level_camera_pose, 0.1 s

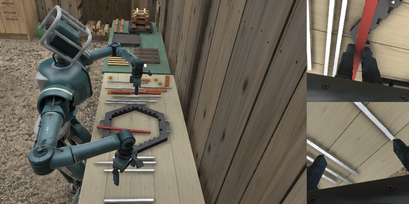R -59 895 687, -1 100 0, -52 -1 -86, 110. L -45 904 1339, 0 100 0, 6 0 -100, 14. Base. Camera 1037, 4 59 81, 100 -7 0
R485724422499600500448499414110 L489726585500600500506500400014 B500500500

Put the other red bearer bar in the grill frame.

L489726571500600499506499400000
